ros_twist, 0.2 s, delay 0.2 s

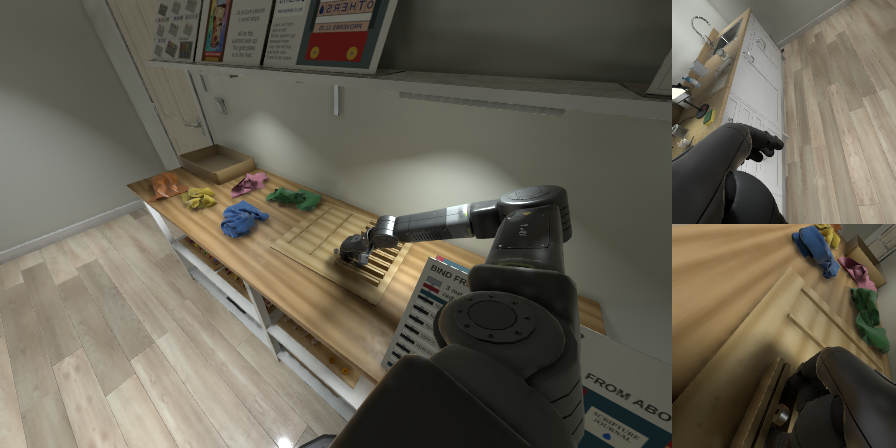R 399 -461 25, 1 -8 -100, 98 22 0, 18, tips 15 24 124, 15 70 125, 6 43 74, -10 40 66, -22 39 60. L 275 381 344, 0 0 -100, -87 -50 0, 96, tips 15 12 123, 21 -106 124, 4 -106 125, -13 -107 122, -28 -104 102. Base. Head -43 39. Camera 53 -59 622, 57 -53 -62, -68 -73 0

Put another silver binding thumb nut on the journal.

right_twist: {linear: {x: 0.000, y: 0.000, z: 0.000}, angular: {x: 0.00, y: 0.00, z: 0.00}}
right_gripper: {position: 0.008}
right_thumb: {thumb_x: 0.000, thumb_y: 0.013, thumb_z: 0.000}
right_index: {index_x: 0.000, index_y: -0.021, index_z: 0.001}
right_middle: {middle_x: 0.000, middle_y: 0.000, middle_z: 0.000}
right_ring: {ring_x: 0.000, ring_y: 0.000, ring_z: 0.000}
right_little: {little_x: 0.000, little_y: 0.000, little_z: 0.000}
left_twist: {linear: {x: 0.000, y: 0.000, z: 0.000}, angular: {x: 0.00, y: 0.00, z: 0.00}}
left_gripper: {position: 0.096}
left_thumb: {thumb_x: 0.000, thumb_y: 0.000, thumb_z: 0.000}
left_index: {index_x: 0.000, index_y: 0.000, index_z: 0.000}
left_middle: {middle_x: 0.000, middle_y: 0.000, middle_z: 0.000}
left_ring: {ring_x: 0.000, ring_y: 0.000, ring_z: 0.000}
left_little: {little_x: 0.000, little_y: 0.000, little_z: 0.000}
cmd_vel: {linear: {x: 0.000, y: 0.000}, angular: {z: 0.00}}
head: {pan: 0.00, tilt: 0.00}
